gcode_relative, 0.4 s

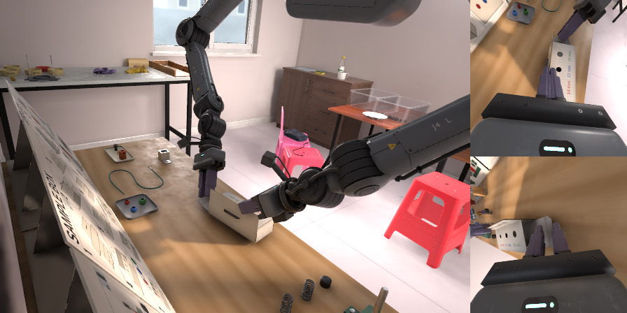R 341 -131 832, 50 48 -72, 0 -83 -56, 20. L 377 40 889, 1 -79 -61, -100 0 -2, 1. Base. Camera 861 403 1285, -70 -59 -41, -68 73 9

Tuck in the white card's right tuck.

T1 G91 G1 X0.1 Y5.6 Z-2.6 A-4.9 B-0.2 C0.0 S19.7
T2 G91 G1 X0.7 Y0.0 Z-8.3 A0.0 B0.0 C0.0 S0.0
